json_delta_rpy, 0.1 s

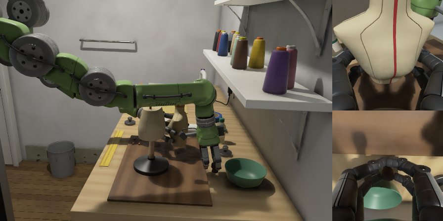R 721 -151 948, 19 -2 -98, 9 100 0, 0, tips 19 -7 140, 18 3 139, -18 17 146, -18 -18 145. L 636 16 995, 78 -56 -28, -58 -81 1, 86, tips 19 53 147, 18 -49 146, -18 -45 146, -18 46 147. Base. Camera 460 -918 1410, 13 94 -33, 99 -12 4

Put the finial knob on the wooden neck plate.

{"right": {"position": {"x": -0.4, "y": 0.0, "z": 0.3}, "middle": {"middle_x": 0.0, "middle_y": 1.1, "middle_z": 1.7}}, "left": {"grip": 0.56}}
